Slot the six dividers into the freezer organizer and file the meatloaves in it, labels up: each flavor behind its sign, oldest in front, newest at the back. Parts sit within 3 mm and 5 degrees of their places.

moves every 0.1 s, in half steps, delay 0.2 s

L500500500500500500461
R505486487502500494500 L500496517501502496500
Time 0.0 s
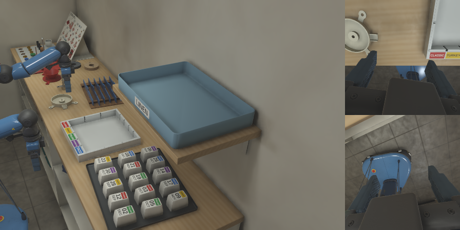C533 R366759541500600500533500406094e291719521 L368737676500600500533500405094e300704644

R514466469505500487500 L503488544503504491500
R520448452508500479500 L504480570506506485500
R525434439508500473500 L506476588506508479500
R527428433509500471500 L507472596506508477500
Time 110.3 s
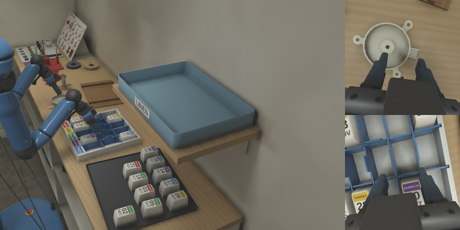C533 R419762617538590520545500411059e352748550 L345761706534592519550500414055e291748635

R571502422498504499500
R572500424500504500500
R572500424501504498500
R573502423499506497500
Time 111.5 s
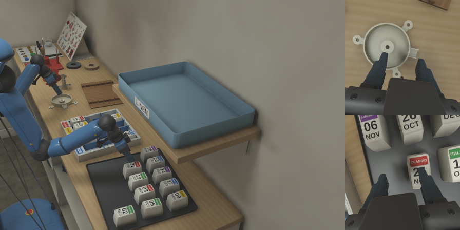C533 R469764563540590516537501407059e373744546 L345761706534592519550500414055e291748635

hold
R499498502
hold
hold
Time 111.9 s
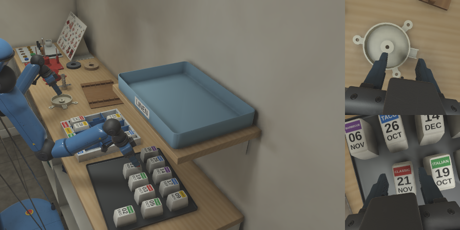C533 R474764557540590516536500407059e377743544 L345761705534592519550500414055e291748635

R500516500500502500497
R500532500
R499536502
R497532501
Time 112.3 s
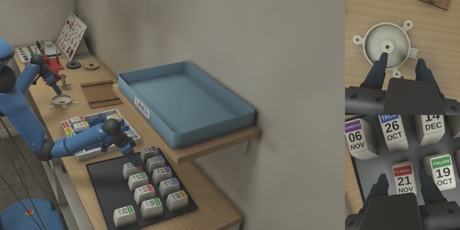C533 R474765557541590515535500406059e376743544 L345761706534592519550500414055e291748635

R497520501500500500497
hold
R500500500500500500497
hold
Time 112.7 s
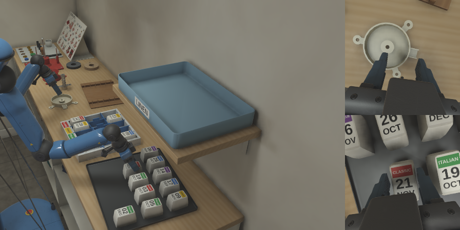C533 R473772557541590515535500406053e374744544 L345761706534592519550500414055e291748635

R501498498500500500497
hold
R500498500501500498497
hold
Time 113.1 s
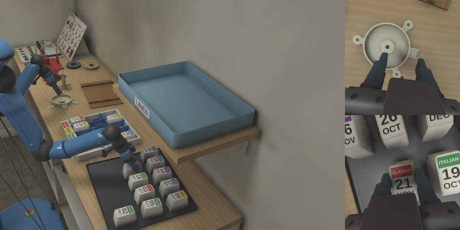C533 R473772557540590515535500406047e374744544 L345761706534592519550500414055e291748635

R500500500500500500500
hold
hold
R500470500
R499440502
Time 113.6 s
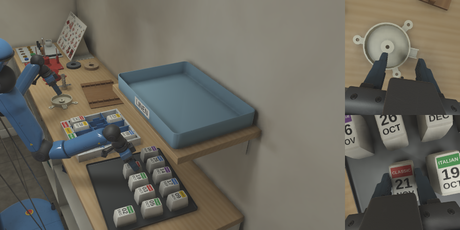C533 R473772557541590515535500406047e373744544 L345761706534592519550500414055e291748635

R499418506
R492412516
R481436550500498500500
R469472582500496500500
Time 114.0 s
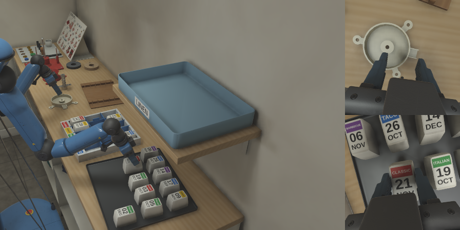C533 R473761558541590515535500406047e377743545 L345761705534592519550500414055e291748635

R462492596500496500500
R464498597500496500500
R464500597500496500500
R462502596500496500500
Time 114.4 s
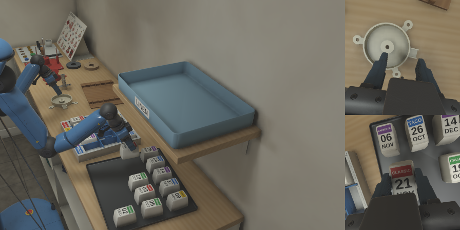C533 R467753573540590516537500407047e377743550 L345761705534592519550500414055e291748635

R463502595502496501500
R463500595502496501500
R463500595500496500500
R462500596500494500500
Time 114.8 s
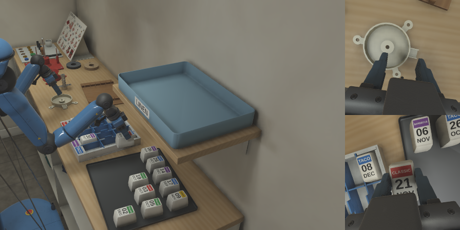C533 R459753595540590517540500408047e374743556 L345761706534592519550500414055e291748635

R462500596
R463500595503496499500
R463500595503496499500
R463498595500496500500
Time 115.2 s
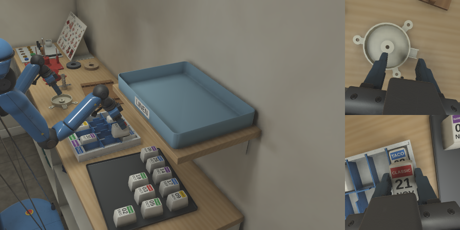C533 R451754617539590518542499409047e373742564 L345761706534592519550500414055e291748635

R462500596500494500500
R464500597
R462500596500496500500
R463498595500496500500
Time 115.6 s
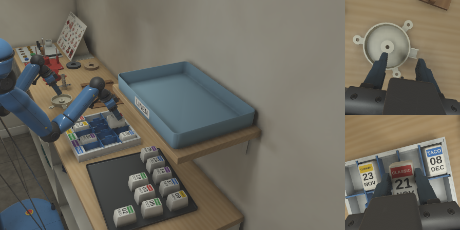C533 R444754635539590519545500411047e373739574 L345761706534592519550500414055e291748635

R463500595502496501500
R464500593502496501500
R467498581500496500500
R473498563500496500500
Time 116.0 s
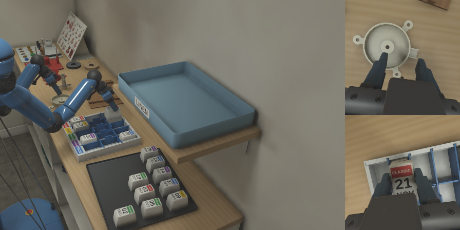C533 R436755657539590520547499412047e373733585 L345761706534592519550500414055e291748635

R486498534
hold
hold
R499498497
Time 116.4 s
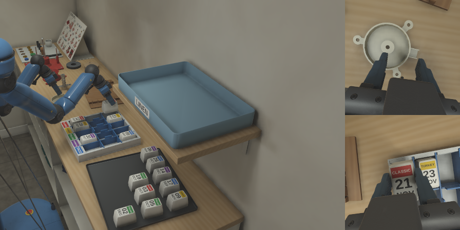C533 R430755674538590521550499413047e373728594 L345761706534592519550500414055e291748635

hold
hold
R500520500
R501544498
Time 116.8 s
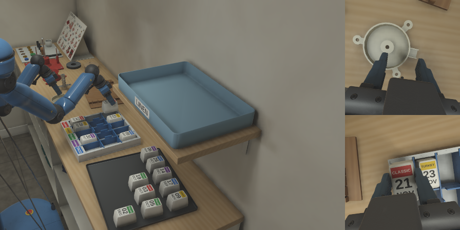C533 R430755673538590521550500413047e373728594 L345761705534592519550500414055e291748635

R499558497
R499562497
R498550499
R500530500
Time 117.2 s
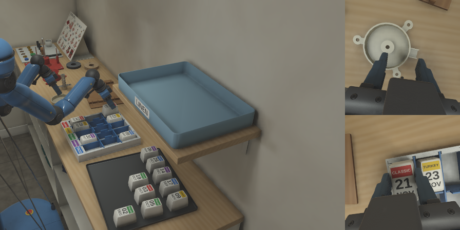C533 R430763674538590521550500413047e372730592 L345761706534592519550500414055e291748635

R500514500
R498504499
hold
hold
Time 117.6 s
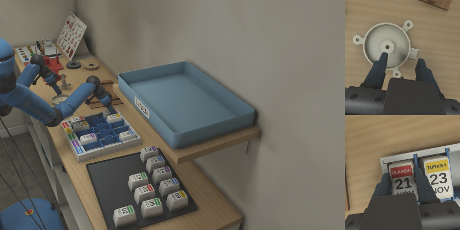C533 R430771674538590521550500413047e371731591 L345761706534592519550500414055e291748635

R498502499500500500506
hold
hold
hold
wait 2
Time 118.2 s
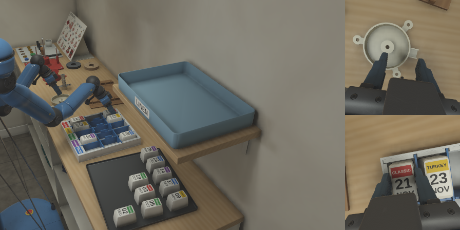C533 R430771674538590522550500413047e371731591 L345761706534592519550500414055e291748635

R500482500
R501452498
R506444475500502500506
R515462434
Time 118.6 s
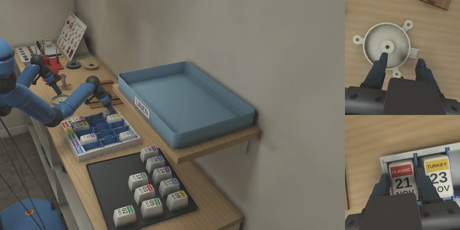C533 R430771673538590521550500413053e371731591 L345761706534592519550500414055e291748635

R522482403
R526494392500502500500 L499498497
R527500390
R526502392500502500500
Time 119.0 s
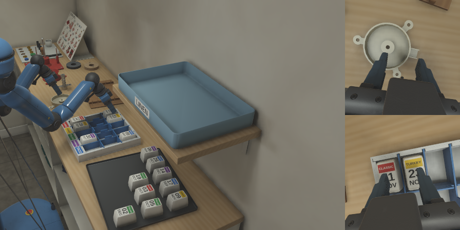C533 R432762661538590521549500413058e371735584 L345761706534592519550500414055e291748635

R525502394
R525502394
R523502394498502499500
R524502392498504499500
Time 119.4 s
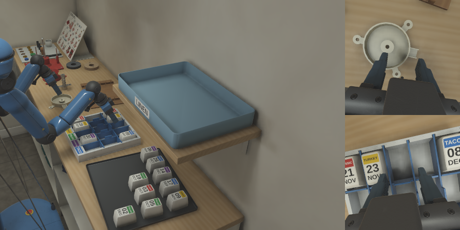C533 R438762637538590521548500412059e368742569 L345761705534592519550500414055e291748635

R525502394
R525502394499502502500
R524502395
R524500395500502500500
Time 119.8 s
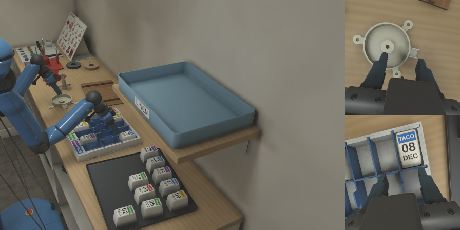C533 R444762613539590521547500412059e364745557 L345761705534592519550500414055e291748635

R524500395500504500500
R525502394
R524502392498502499500
R525502394498502499500
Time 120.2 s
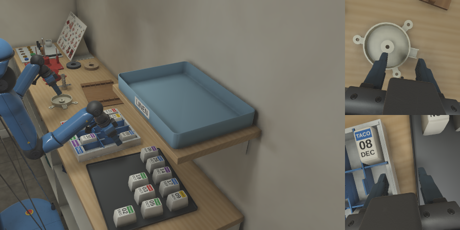C533 R449763590538590520546501411059e361747550 L345761705534592519550500414055e291748635

R524502395
R524500395
R524500395500504500500
R525502394
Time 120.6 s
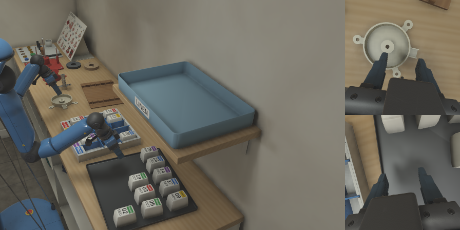C533 R454763566539590520545500411059e361747545 L345761705534592519550500414055e291748635

R525502394
R524502395497502501500
R524500395
R525500394498502499500
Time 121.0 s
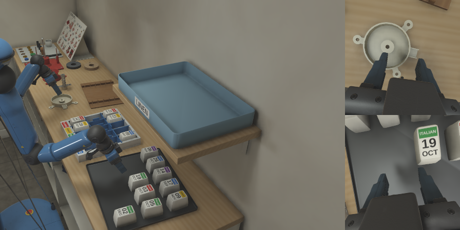C533 R460763542539590520544501410059e366746540 L345761705534592519550500414055e291748635

R525500394500504500500
R523500394
R523500394
R525502394498502499500
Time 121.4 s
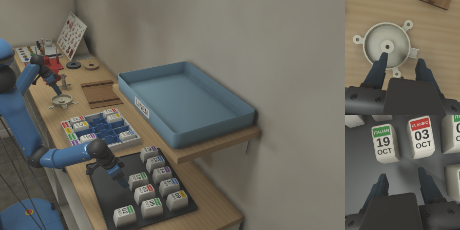C533 R465764518539590519542501409059e374744533 L345761705534592519550500414055e291748635

R523502401
R518500417
R513498445500502500500
R506498475
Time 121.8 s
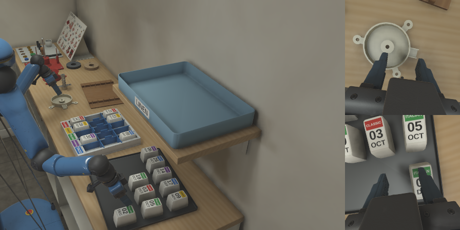C533 R470764495540590518541500409059e382739522 L345761705534592519550500414055e291748635

hold
hold
hold
hold
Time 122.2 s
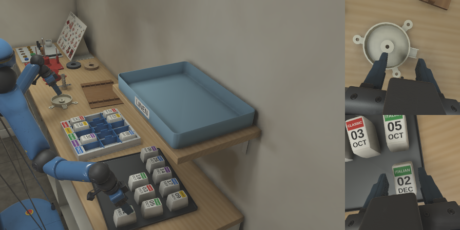C533 R472764488540590518541501409059e385736518 L345761705534592519550500414055e291748635

R500516500498500499497
R500530500
R499536502
R499532502500502500497
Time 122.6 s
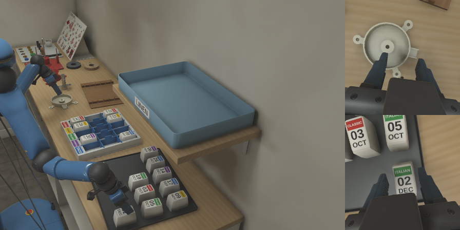C533 R472765488540590518540500409059e384736519 L345761705534592519550500414055e291748635

R497520501
R498506499500500500497
hold
R500498500500500500497
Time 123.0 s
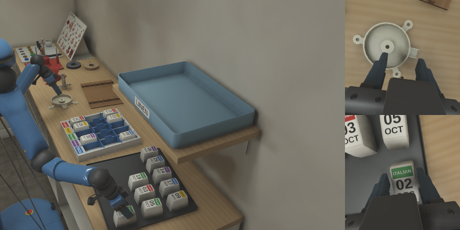C533 R472772488540590517540500408053e382738520 L345761705534592519550500414055e291748635

hold
R500500500500500500497
hold
hold
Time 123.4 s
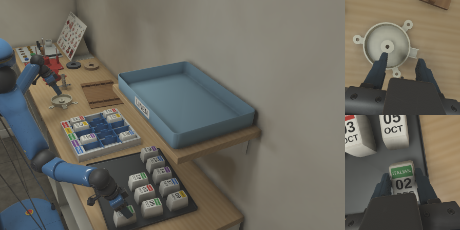C533 R472772488540590517540500408047e383738520 L345761705534592519550500414055e291748635

hold
R500470500
R499438502
R500416507
R496412521
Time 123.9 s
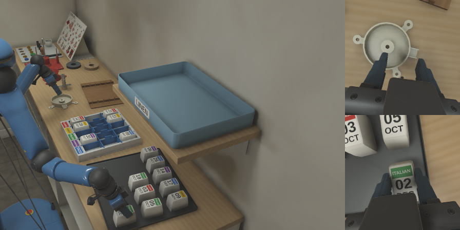C533 R472770488540590517540500408047e383737519 L345761705534592519550500414055e291749635

R490436555
R483472588500498500500
R481494603
R483500604500498500500
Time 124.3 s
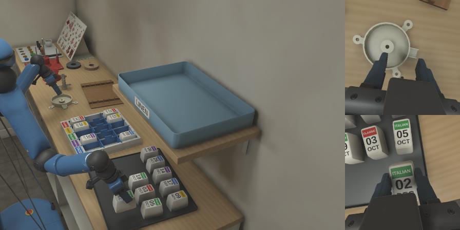C533 R471753494540590517540500408047e385736520 L345761705534592520550500414055e291748635

R483502604502496501500
R481500603
R481500601500498500500
R482500602
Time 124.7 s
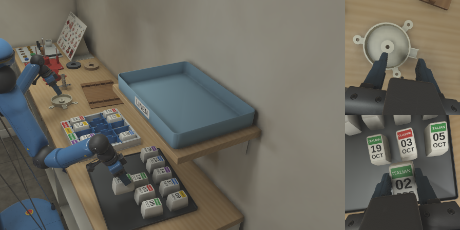C533 R467753517540590518542500409047e380741530 L345761706534592519550500414055e291748635

R481500603500498500500
R481500603500496500500
R482500602
R482500602503498499500
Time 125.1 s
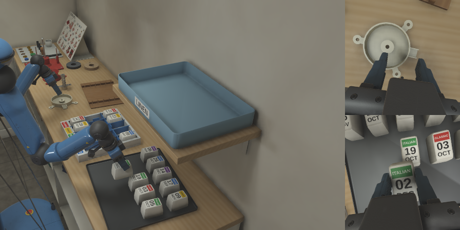C533 R463753540539590518542499409047e374744539 L345761705534592519550500414055e291748635

R482500602503498499500
R482500602500496500500
R481500603
R481500603
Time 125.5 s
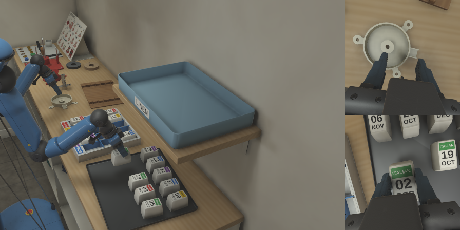C533 R459754563539590519544500410047e370745545 L345761705534592519550500414055e291748635

R482500602502498501500
R482500602502496501500
R482500602
R481500601501498498500
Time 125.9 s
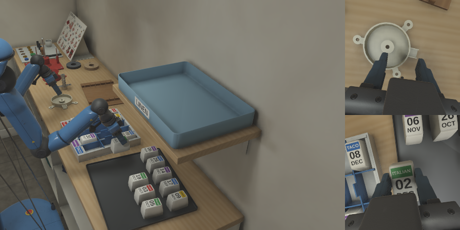C533 R456754586539590519546500411047e370745552 L345761705534592519550500414055e291748635

R482498602501496498500
R482498602
R482500602
R480500602500498500500
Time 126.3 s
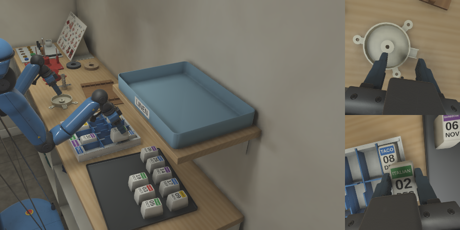C533 R452755609539590520547499412047e372743559 L345761705534592519550500414055e291748635

R480500602500496500500
R482498599
R486498585502498501500
R489498568
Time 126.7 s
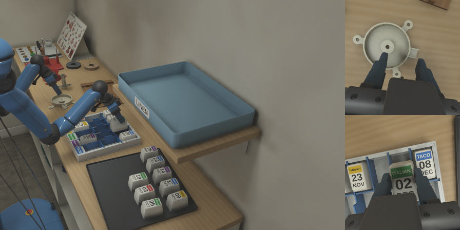C533 R448755632538590520549499413047e374739570 L345761705534592519550500414055e291748635

R493498538
hold
hold
hold
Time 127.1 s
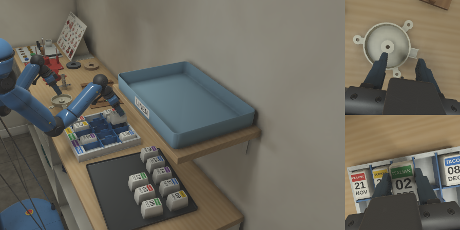C533 R445755647538590521549500413047e376736579 L345761706534592519550500414055e291748635

hold
R500520500
R500544500500498500500
R500558500
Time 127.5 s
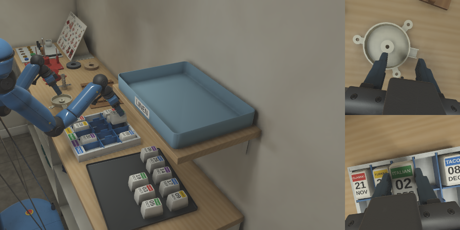C533 R445755647538590521550500413047e376736579 L345761705534592519550500414055e291748635

R501560498
R499550497
R498532499
hold
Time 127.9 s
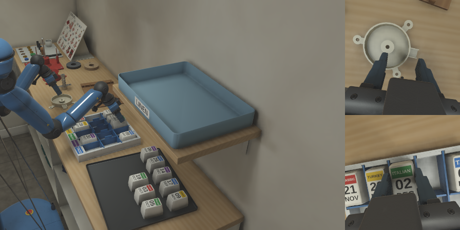C533 R446767647537590522550500414047e374738576 L345761706534592519550500414055e291748635

R498502499
hold
hold
R500502500500500500506
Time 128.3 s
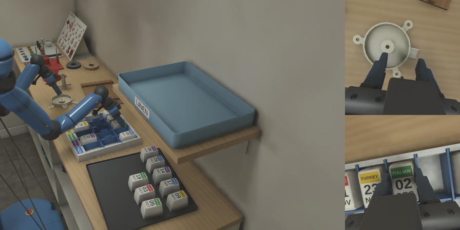C533 R446772647538590522550500414047e373738575 L345761705534592519550500414055e291748635

hold
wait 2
R500484500
R498454499
R507444476500500500505
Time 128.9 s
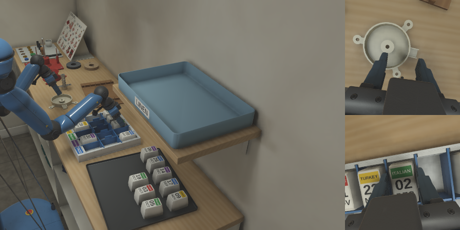C533 R446772647538590522550500414053e373738575 L345761705534592519550500414055e291748635

R521462438500502500500
R532482409
R534494399500504500500
R535500397
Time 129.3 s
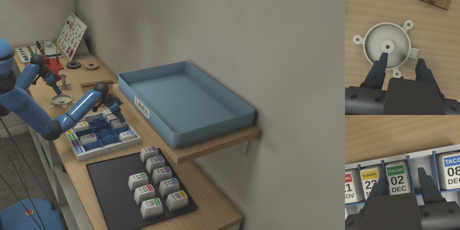C533 R448763640538590522550500413058e374739573 L345761706534592519550500414055e291748635

R535502400500502500500
R536502400498504499500
R533502400
R533502400500504500500
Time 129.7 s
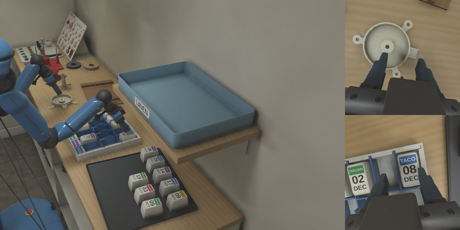C533 R455762618538590521548500412058e373742563 L345761705534592519550500414055e291748635

R534502399
R534502399500504500500
R536502400
R536502400497502501500
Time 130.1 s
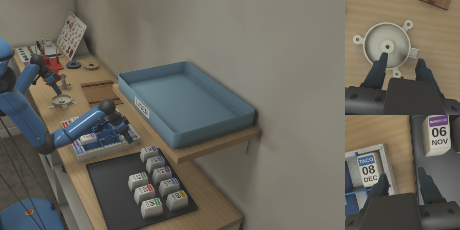C533 R463763595539590520546500411058e373744555 L345761706534592519550500414055e291748635

R534502399497504501500
R533502400500504500500
R534502399500504500500
R536500400
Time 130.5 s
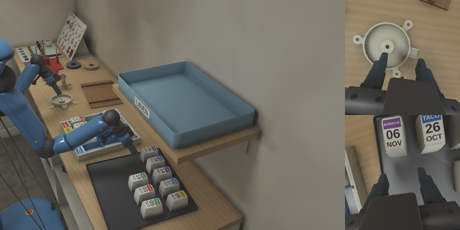C533 R469763576539590519544500410058e376743548 L345761705534592519550500414055e291748635

R536502400498504499500
R531500407
R525500421
R518500448500502500500
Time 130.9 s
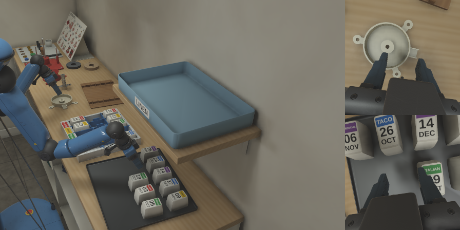C533 R478764550539590518542500409058e381741542 L345761705534592519550500414055e291748635

R506500478
hold
R499500502
hold
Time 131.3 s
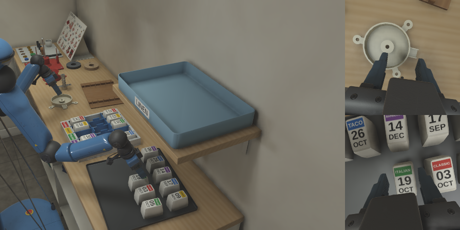C533 R482764538540590518541500409058e385740538 L345761705534592519550500414055e291748635

R500506500500500500497
R500516500
R498524499
R498526499498502499497
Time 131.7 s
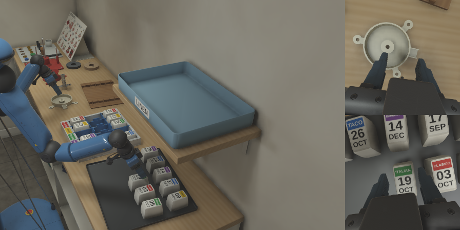C533 R482765538540590518541500409058e384740538 L345761706534592519550500414055e291748635

R500520500
R499510502500500500497
hold
R498500499500500500497
